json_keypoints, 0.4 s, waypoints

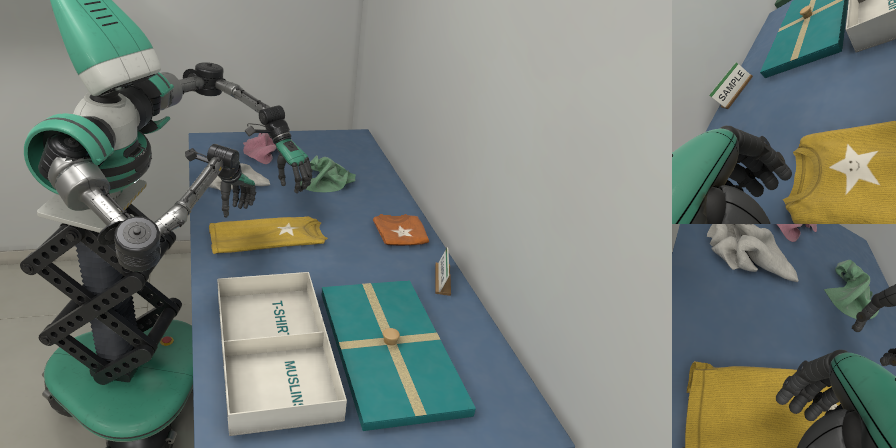R 373 24 128, -6 -8 -100, 16 98 -9, 52, tips 15 13 125, 21 80 125, 4 80 125, -13 80 122, -28 82 110. L 504 207 125, 4 -10 -99, -80 59 -9, 51, tips 15 -14 124, 21 -80 125, 4 -80 125, -12 -80 122, -27 -83 110. Base. Camera 823 -1391 990, -9 85 -52, 99 15 7
{"right": {"points": [380.3, 33.7, 247.6, 367.4, -11.0, 131.3, 378.6, 59.9, 125.1], "thumb": [15.0, 13.0, 124.5], "index": [21.0, 79.9, 125.4], "middle": [4.1, 80.2, 125.3], "ring": [-12.7, 80.4, 121.5], "little": [-27.6, 82.4, 109.5]}, "left": {"points": [499.0, 218.7, 244.3, 475.6, 228.1, 121.7, 532.9, 186.3, 128.3], "thumb": [15.0, -13.7, 123.9], "index": [21.0, -80.1, 125.1], "middle": [3.7, -80.0, 125.1], "ring": [-12.4, -80.4, 121.5], "little": [-27.5, -82.8, 109.6]}, "base": [0.0, 0.0, 0.000]}

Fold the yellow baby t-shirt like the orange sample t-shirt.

{"right": {"points": [493.7, 28.2, 258.4, 464.3, 10.9, 137.8, 507.6, 68.4, 140.5], "thumb": [15.1, 13.3, 124.5], "index": [21.0, 80.0, 125.4], "middle": [4.2, 80.3, 125.3], "ring": [-12.6, 80.6, 121.5], "little": [-27.4, 81.7, 109.4]}, "left": {"points": [438.2, 149.8, 255.1, 405.7, 141.9, 134.4, 476.5, 133.1, 137.1], "index": [20.9, -80.3, 125.1], "ring": [-12.4, -80.6, 121.6], "little": [-27.4, -82.2, 109.5]}, "base": [0.0, -0.1, 0.000]}
